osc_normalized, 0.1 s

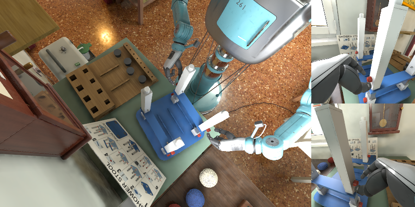R 444 -24 968, 14 69 -71, 98 -20 0, 14, tips 15 26 125, 15 68 126, 6 43 72. L 495 271 972, -13 -68 -72, -98 18 1, 14, tips 15 -26 124, 16 -68 125, 7 -43 72. Base. Camera 808 162 1732, -26 -20 -95, -75 66 7

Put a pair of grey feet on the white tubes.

[0.007, -0.021, -0.019, -0.064, -0.011, 0.039, 0.71, 0.000, 0.000, 0.000, 0.000, 0.000, 0.000, 0.000, 0.000, 0.000, -0.093, 0.042, 0.020, 0.083, -0.003, -0.007, 0.71, 0.000, 0.000, 0.000, 0.000, 0.000, 0.000, 0.000, 0.000, 0.000, 0.000, 0.000, 0.000]
